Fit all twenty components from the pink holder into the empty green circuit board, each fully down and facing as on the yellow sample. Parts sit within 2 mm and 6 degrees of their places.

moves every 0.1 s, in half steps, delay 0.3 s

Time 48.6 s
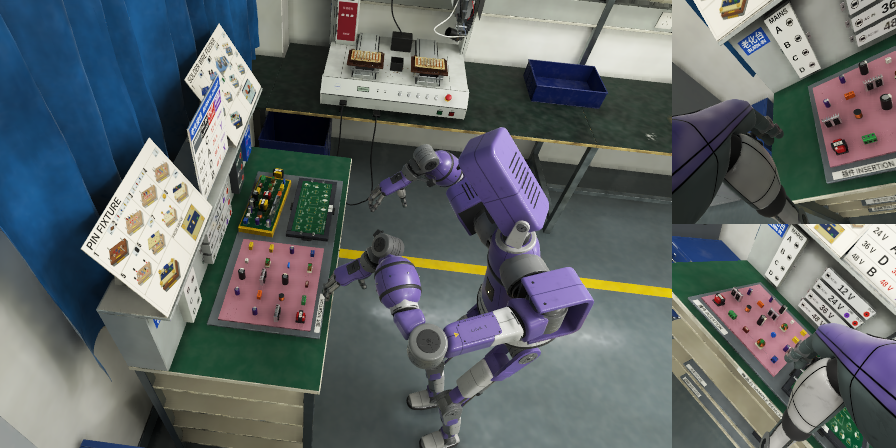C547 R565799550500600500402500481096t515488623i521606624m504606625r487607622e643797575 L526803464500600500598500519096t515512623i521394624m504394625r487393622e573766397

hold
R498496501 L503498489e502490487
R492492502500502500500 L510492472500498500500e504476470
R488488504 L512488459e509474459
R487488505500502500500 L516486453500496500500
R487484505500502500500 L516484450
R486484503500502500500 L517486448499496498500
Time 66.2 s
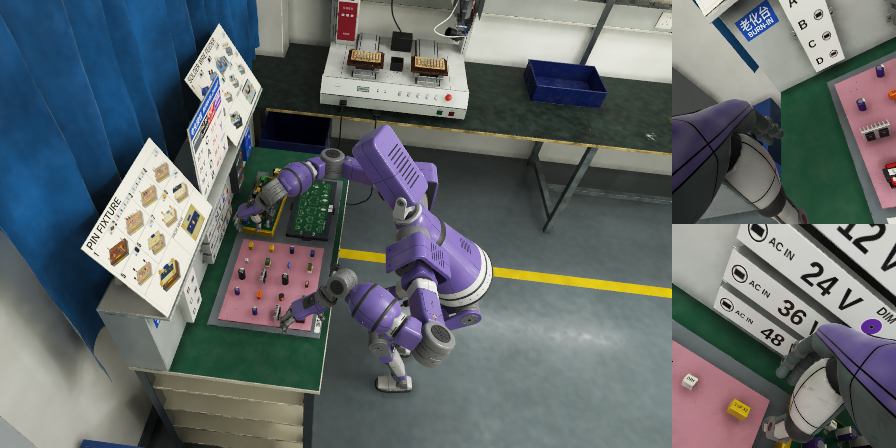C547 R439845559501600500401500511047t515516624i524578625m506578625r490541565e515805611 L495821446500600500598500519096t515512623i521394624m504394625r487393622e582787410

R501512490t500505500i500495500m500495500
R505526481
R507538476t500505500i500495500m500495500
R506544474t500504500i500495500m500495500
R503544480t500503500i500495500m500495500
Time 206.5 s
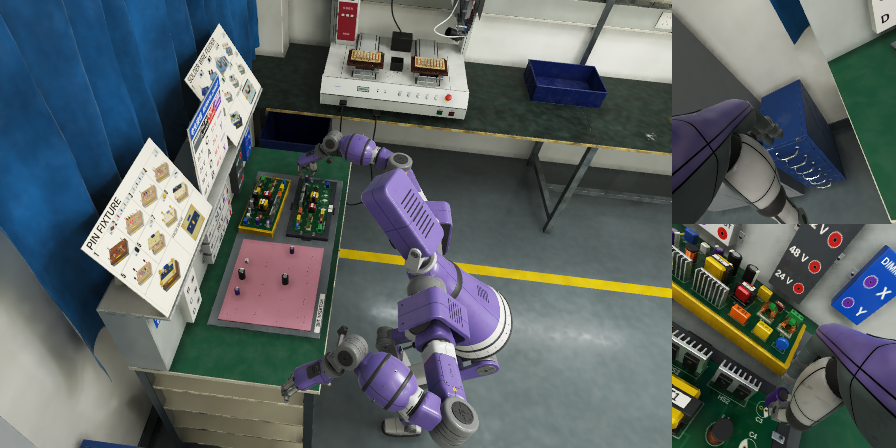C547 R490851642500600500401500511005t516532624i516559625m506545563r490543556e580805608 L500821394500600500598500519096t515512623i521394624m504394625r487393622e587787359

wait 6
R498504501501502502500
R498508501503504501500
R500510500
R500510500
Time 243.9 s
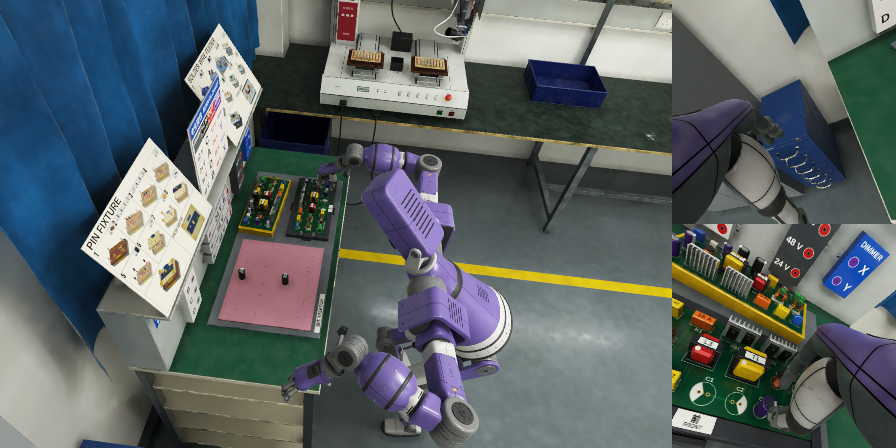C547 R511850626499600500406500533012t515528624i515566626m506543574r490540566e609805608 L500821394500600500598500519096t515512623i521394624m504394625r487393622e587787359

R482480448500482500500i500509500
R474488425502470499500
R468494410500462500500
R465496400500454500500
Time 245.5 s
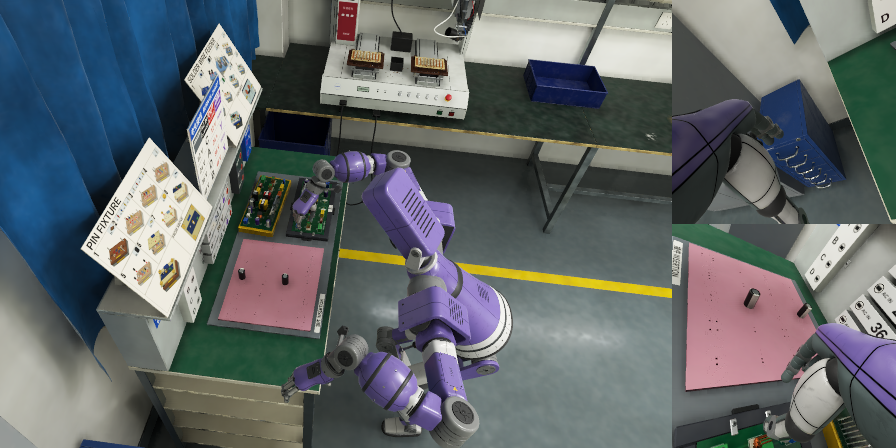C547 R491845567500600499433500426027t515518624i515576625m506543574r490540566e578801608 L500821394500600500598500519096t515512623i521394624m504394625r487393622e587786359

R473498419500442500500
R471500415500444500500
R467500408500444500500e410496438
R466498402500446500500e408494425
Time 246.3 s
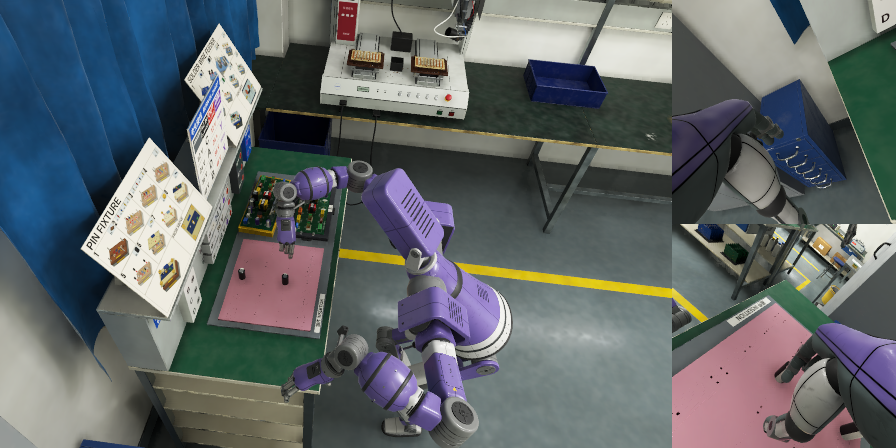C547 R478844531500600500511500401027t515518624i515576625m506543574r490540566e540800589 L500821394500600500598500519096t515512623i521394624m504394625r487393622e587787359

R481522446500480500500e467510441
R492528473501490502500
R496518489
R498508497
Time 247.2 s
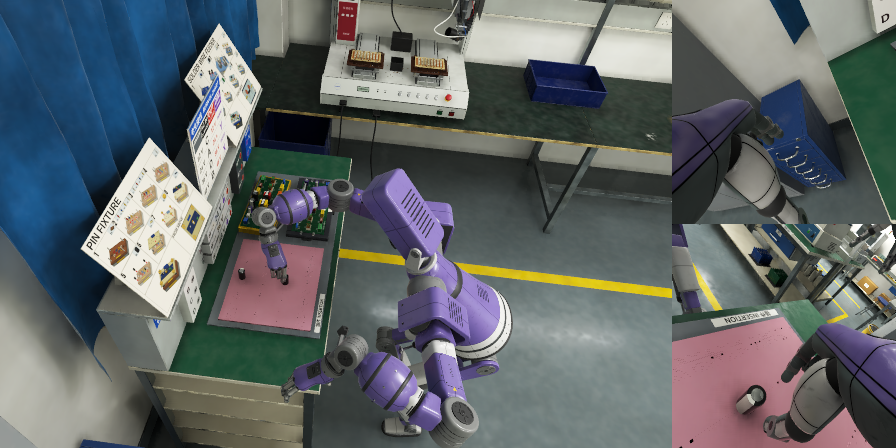C547 R471849510500600500539500408027t515518624i515576625m506543574r490540566e523803565 L500821394500600500598500519096t515512623i521394624m504394625r487393622e587787359

R513528507t500504500i500495500
R506516503t500503500i500495500
R503506501t500503500i500495500
Rt500503500i500495500
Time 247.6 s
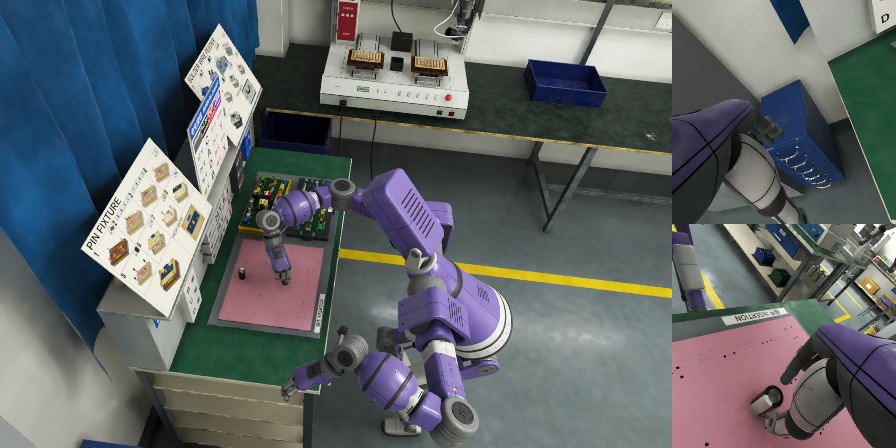C547 R475855512500600500540500408021t515522624i515572625m506543574r490540566e525805569 L500821394500600500598500519096t515512623i521394624m504394625r487393622e587787359

Rt500504500i500495500
Rt500504500i500495500
Rt500504500i500494500
Rt500503499i500495498
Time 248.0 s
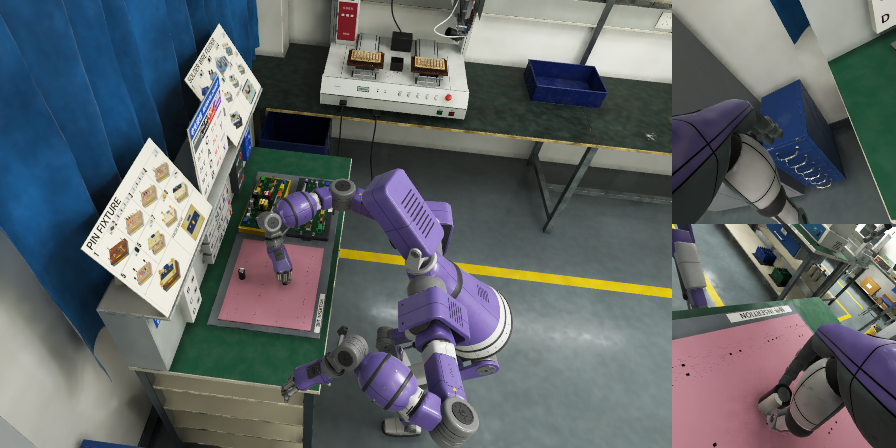C547 R476857512500600500540500408015t515525624i516566626m506543574r490540566e525807570 L500821394500600500598500519096t515512623i521394624m504394625r487393622e587787359

R500498500t500509497i501490496m500500498r500500498
R498486501t501516495i503484494m500500497r500500497
R499470503t501518495m500500497r500500497
R505452513500508500500m500500497r500500497e510472517
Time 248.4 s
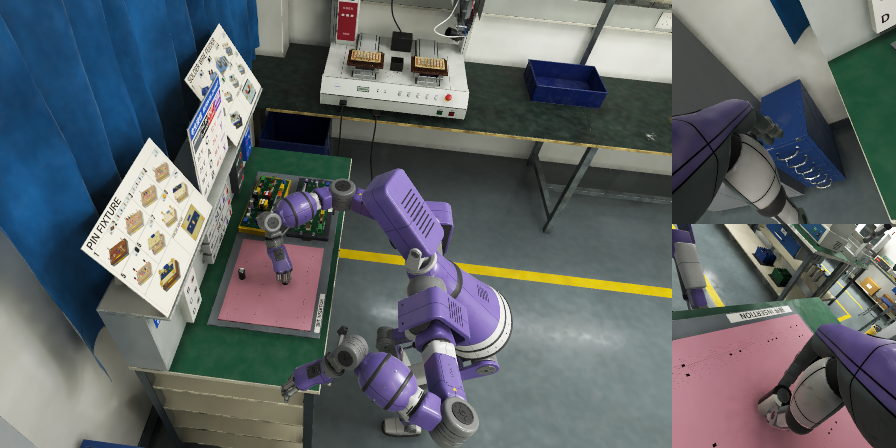C547 R476857512500600500540500408011t515527625i515563626m506543574r490540566e525807570 L500821394500600500598500519096t515512623i521394624m504394625r487393622e587787359

R512442530500516500500m500500497r500500497e523468537
R520446556500534500500t502516496i502484495m500500497r500500497e546470566
R526466575499550498500m500500497r500500497
R529482580499558498500
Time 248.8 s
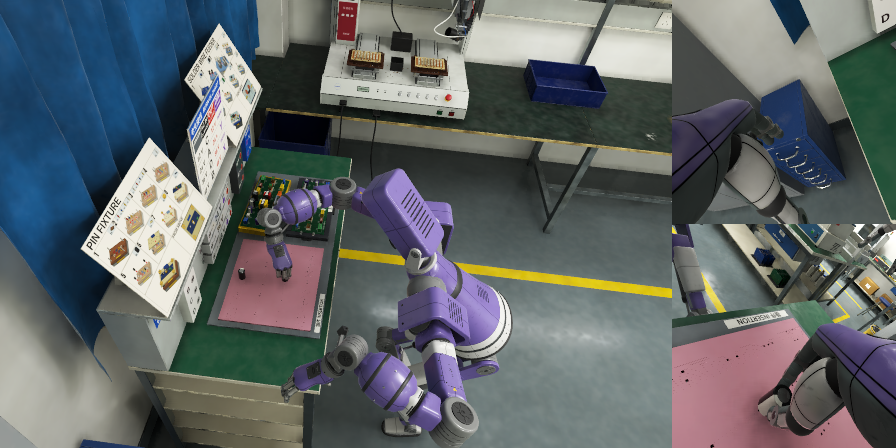C547 R476851513500600500538500408010t515528624i516562625m506544571r490540562e526804571 L500821394500600500598500519096t515512623i521394624m504394625r487393622e587787359

R529492576498560501500m500500497r500501498
R526496570500560500500
R523498565499560498500t502516495m500500497r500501498e579492555
R520498560499560498500
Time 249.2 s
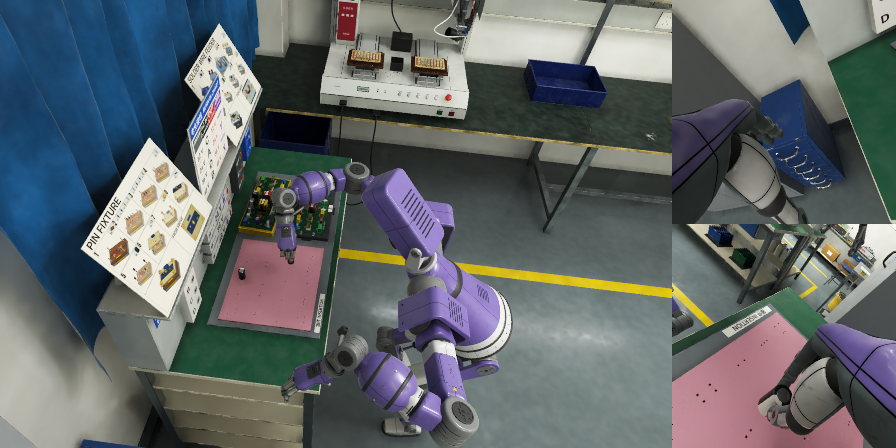C547 R481843528500600500506500400010t515528624i516562625m506544567r490540559e539800588 L500821395500600500598500519096t515512623i521394624m504394625r487393622e587787359

R520498556500560500500
R520498553500560500500m500501499r500502499
R519498551500560500500
R518498549500560500500
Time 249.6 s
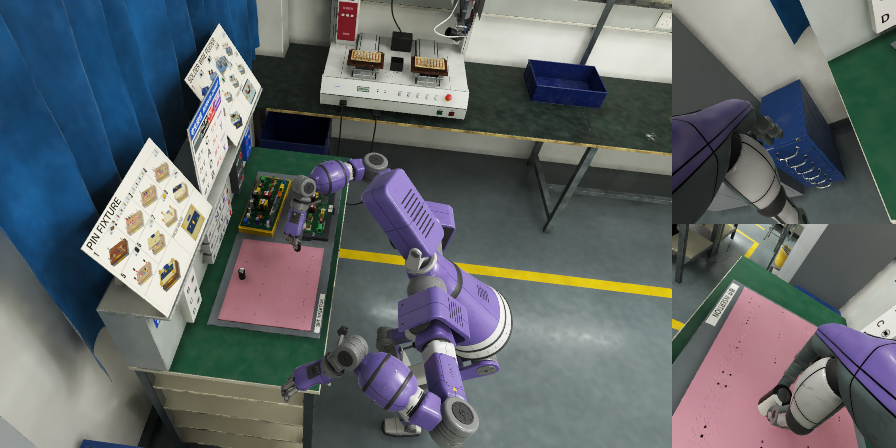C547 R486842542500600500462500407010t515528624i516562625m507544564r490541556e557799600 L500821394500600500598500519096t515512623i521394624m504394625r487393622e587787359

R517500548500558500500
R515498547500558500500
R516498546500560500500
R517498548500562500500
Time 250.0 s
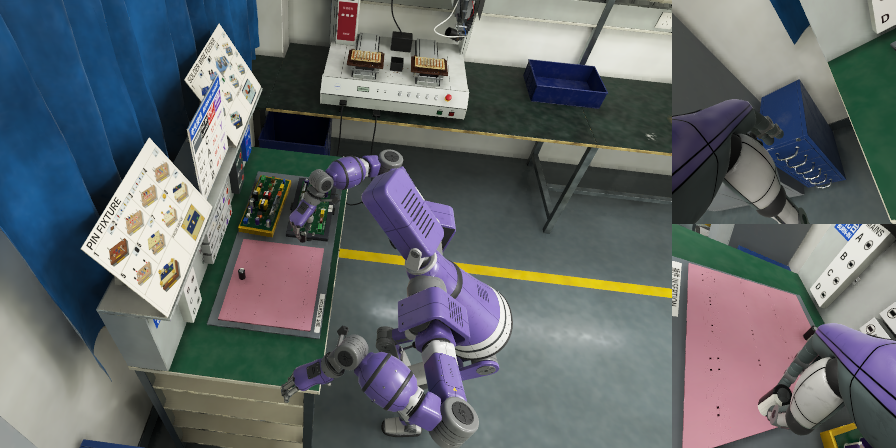C547 R490842553500600500426500433010t515529624i516562625m507545563r490543555e571799606 L500821394500600500598500519096t515512623i521394624m504394625r487393622e587787359

R517498548500560500500
R516498549500560500500
R518500549501562497500
R518500549501560497500
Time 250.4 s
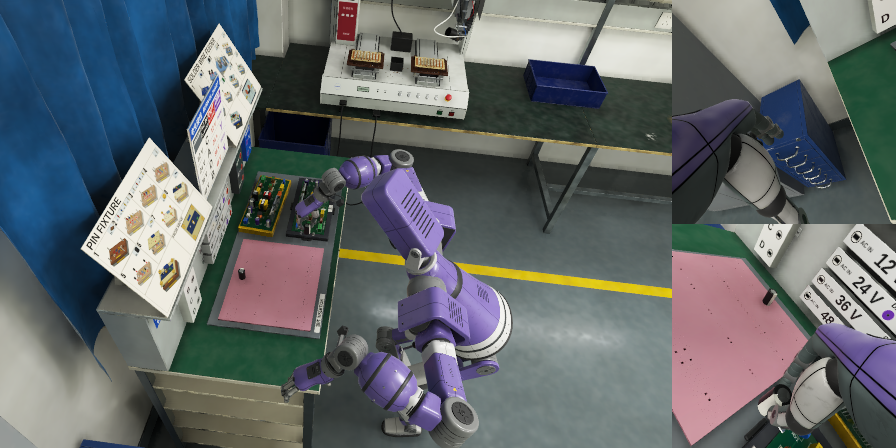C547 R494842563500600500404500471010t515529624i516562625m507545563r490543555e581801609 L500821394500600500598500519096t515512623i521394624m504394625r487393622e587787359

R518498552500560500500
R520498556500560500500
R521498557502560499500
R522500561502560499500
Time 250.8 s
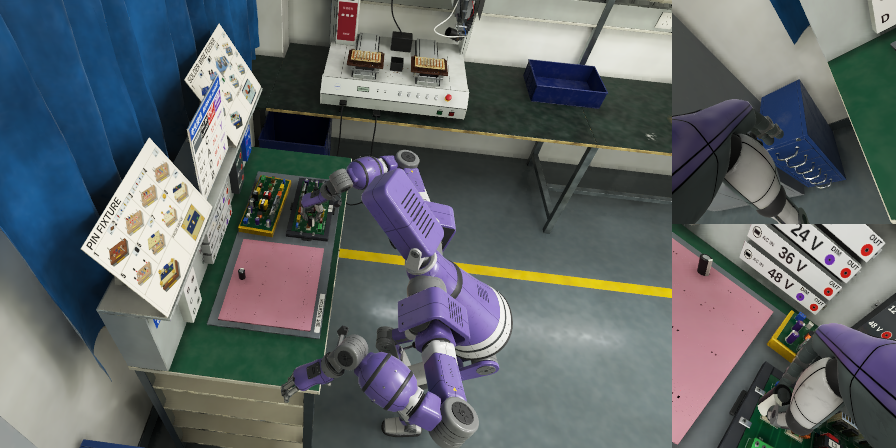C547 R497841574500600500401500515010t515529624i516562625m507545563r490543555e586802609 L500821394500600500598500519096t515512623i521394624m504394625r487393622e587787359

R524500567500562500500
R525502573500560500500
R529506580502560499500
R527522577501556497500
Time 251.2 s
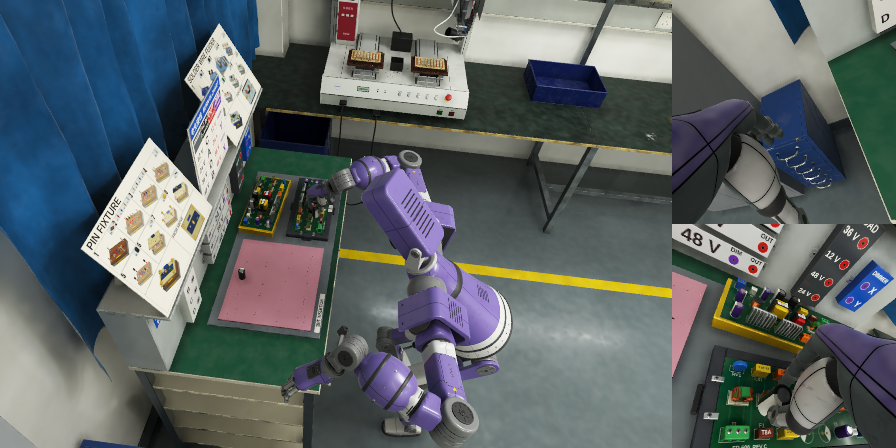C547 R502841586500600500418500557010t515529624i516562625m507545563r490543555e588802609 L500821394500600500598500519096t515512623i521394624m504394625r487393622e587787359

R523538565502546499500
R514546542500526500500
R508542518500510500500
R502526503
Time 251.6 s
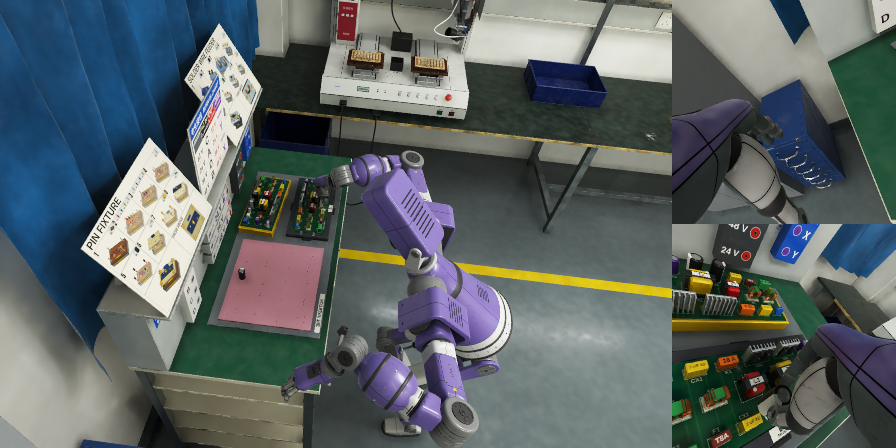C547 R508843602500600500449500586010t515529624i516562625m507545563r490543555e590803609 L500821394500600500598500519096t515512623i521394624m504394625r487393622e587787359

hold
hold
hold
R499504498502502499500
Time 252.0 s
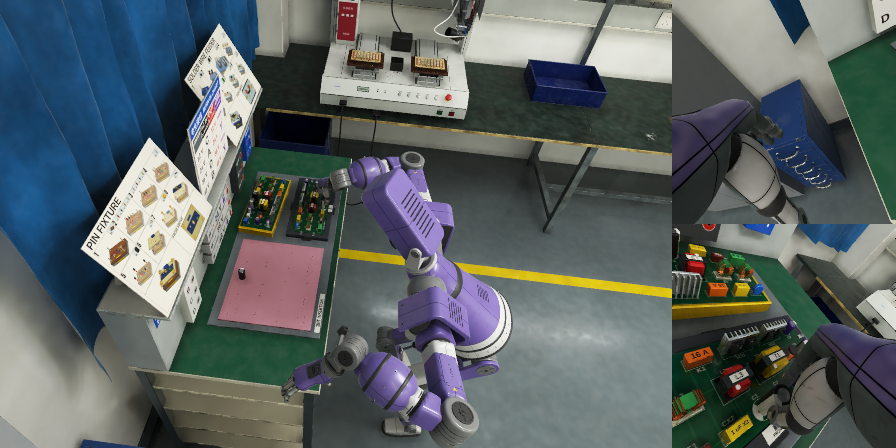C547 R510851608500600500460500592010t515529624i516562625m507545563r490543555e592804610 L500821394500600500598500519096t515512623i521394624m504394625r487393622e587787359

R499508498503504501500
R500510500
R500510500
R500510500
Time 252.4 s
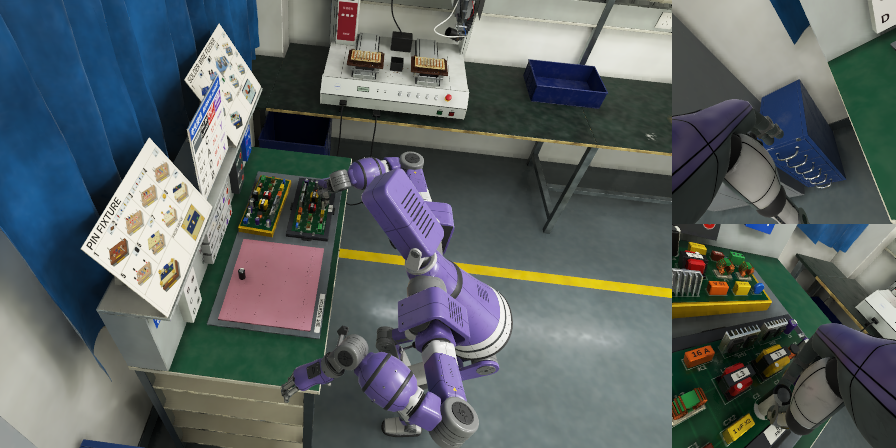C547 R509852608500600501461499592010t515529624i516562625m507545563r490543555e591804610 L500821394500600500598500519096t515512623i521394624m504394625r487393622e587787359

R500510500
Rt503516495
hold
hold
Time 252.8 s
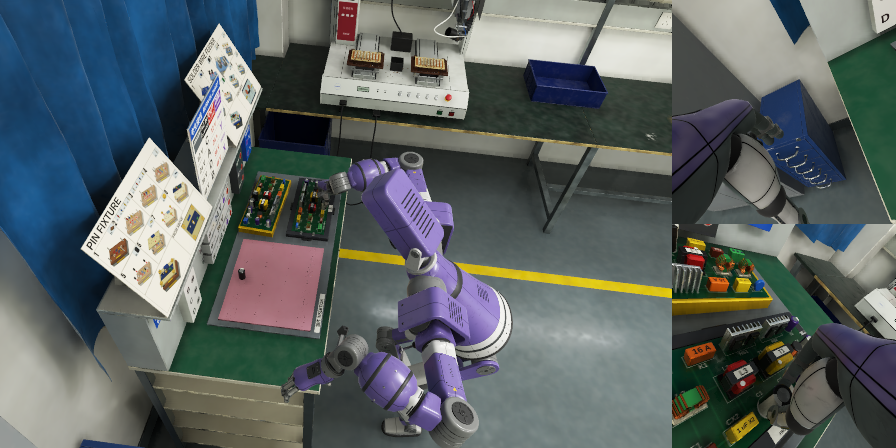C547 R509854608499600501462499592010t515529624i516562625m507545563r490543555e591804609 L500821394500600500598500519096t515512623i521394624m504394625r487393622e587787359

Rt502512497i501488496
Rt501504499i501496499
Rt500499500i500501500
Rt500499500i500501500
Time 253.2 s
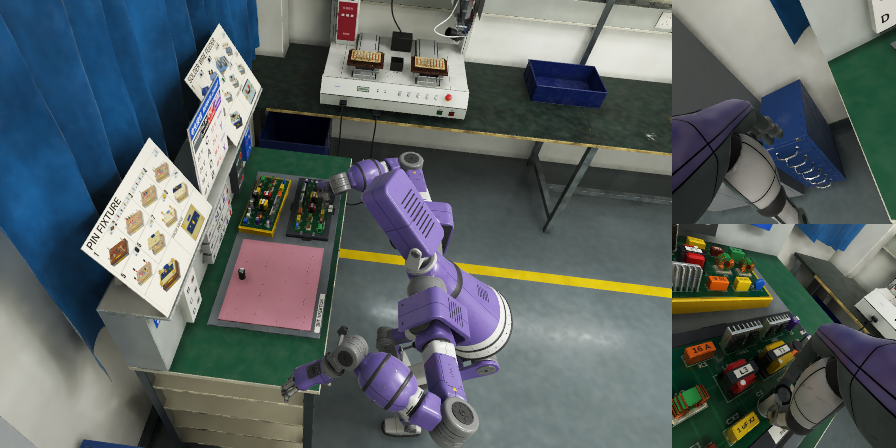C547 R510854608499600501462499592010t516529624i516562625m507545563r490543555e591804609 L500821394500600500598500519096t515512623i521394624m504394625r487393622e587787359

R500502500t500498500i500501500
Rt500498500i500502500
Rt500494500i500507500m500500502r500499502
Rt500490500i500511499m500499506r500499505
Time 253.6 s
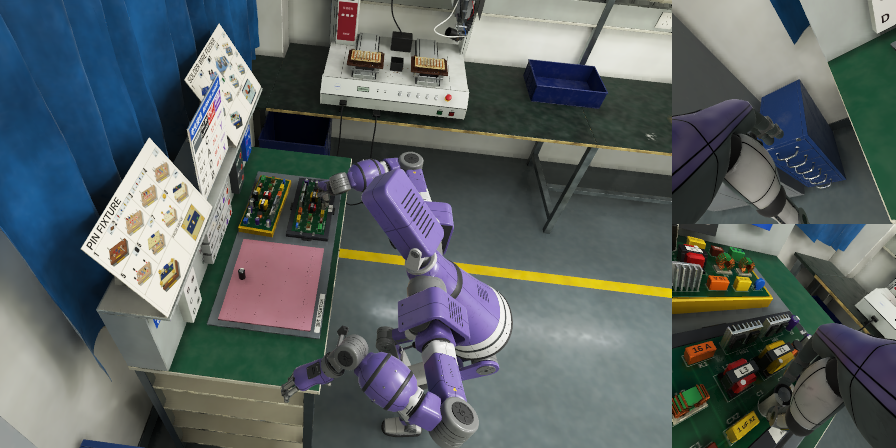C547 R510854608499600501462499592013t515527624i515565626m507545563r490543555e591804609 L500821394500600500598500519096t515512623i521394624m504394625r487393622e587787359

Rt500493500r500499505
R500500500i500505500m500500506r500499505
Rm500500506r500499505
Rr500499504
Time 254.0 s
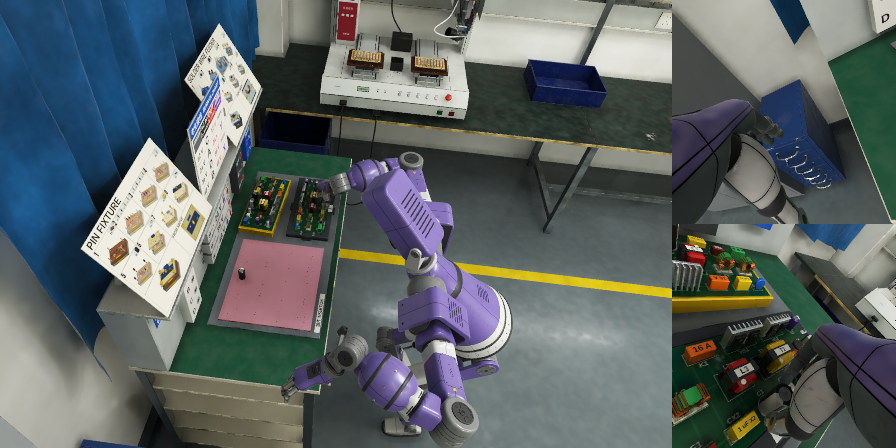C547 R510854608499600501462499592024t515520624i515573625m507544567r490542559e591804609 L500821394500600500598500519096t515512623i521394624m504394625r487393622e587787359

R499498498r500499503
R497482495
R491468489m500500501
R474466469
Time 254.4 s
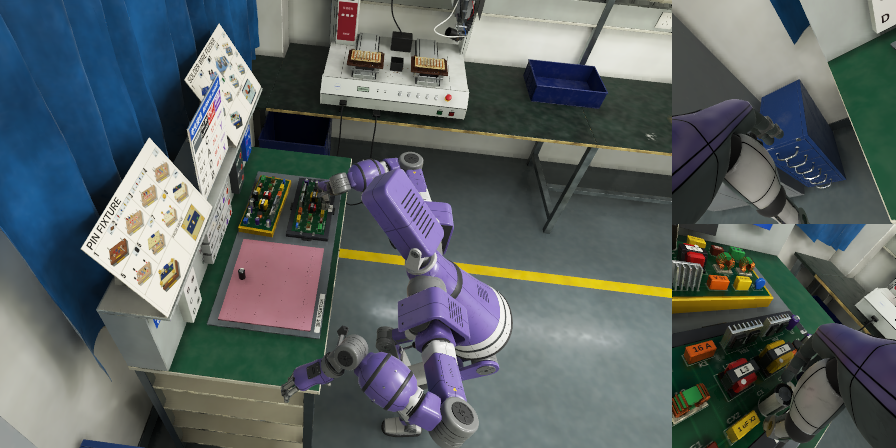C547 R510854608499600501462499592027t515518624i515576625m507544573r490541565e591804609 L500821394500600500598500519096t515512623i521394624m504394625r487393622e587787359

R457472448500498500500
R442480429500494500500
R436488419500494500500
R435494417500494500500
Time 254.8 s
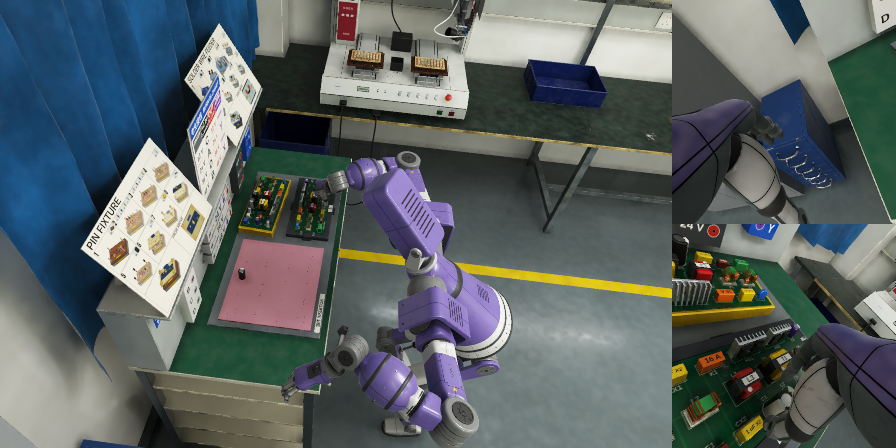C547 R506848603499600501462499592027t515518624i515576625m507544574r490540566e588803609 L500821394500600500598500519096t515512623i521394624m504394625r487393622e587787359

R433496416500492500500e407490469
R434498418499492498500
R434496418500492500500
R434498415500490500500
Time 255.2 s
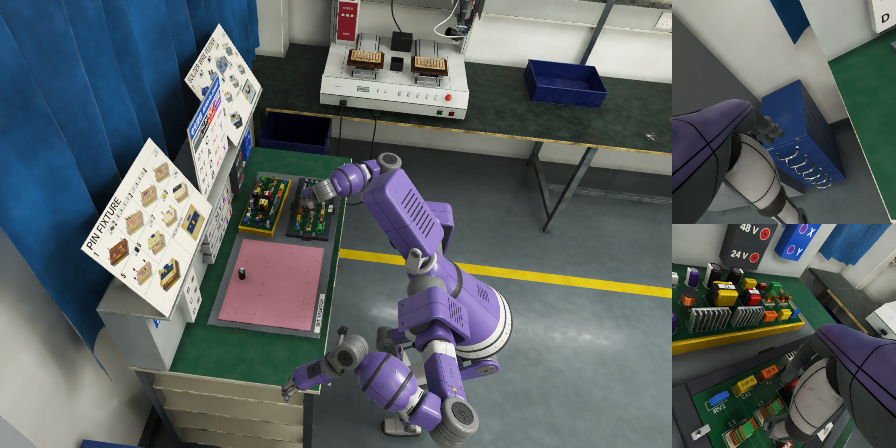C547 R492846586499600501457499590027t515518624i515576625m507544574r490540566e569803606 L500821394500600500598500519096t515512623i521394624m504394625r487393622e587787359

R435498417498490501500
R434498415498490501500e428492444
R433496416500490500500
R433496416500490500500
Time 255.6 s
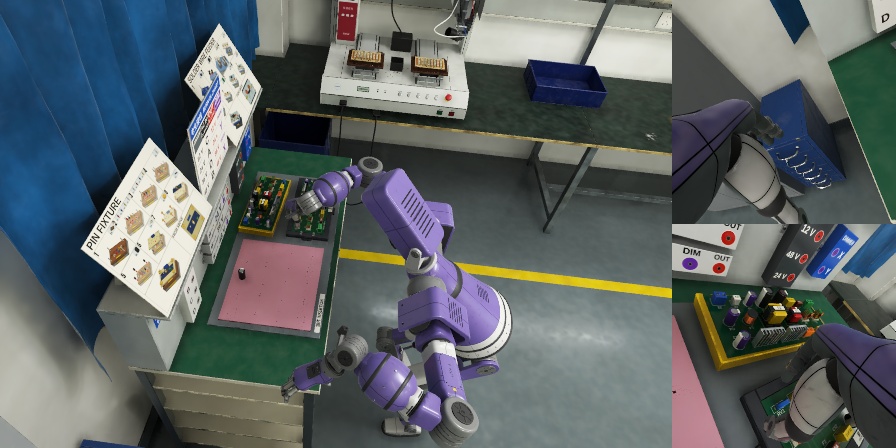C547 R478846568500600501452499587027t515518624i515576625m507544574r490540566e550802597 L500821394500600500598500519096t515512623i521394624m504394625r487393622e587787359

R433496416498490501500
R434498418499490503500
R435496417501492502500e447490417
R434498415501494502500
